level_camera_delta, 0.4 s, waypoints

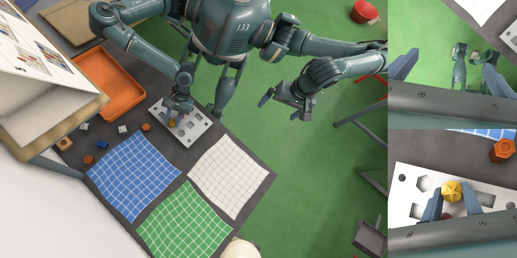R 33 759 318, -14 87 -48, -96 0 29, 33. L 379 563 304, 0 100 0, -94 0 33, 110. Base. Camera 800, 15 92 36, 99 -16 0

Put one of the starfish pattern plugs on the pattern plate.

R500503500501500501511 L500500500 B500500500
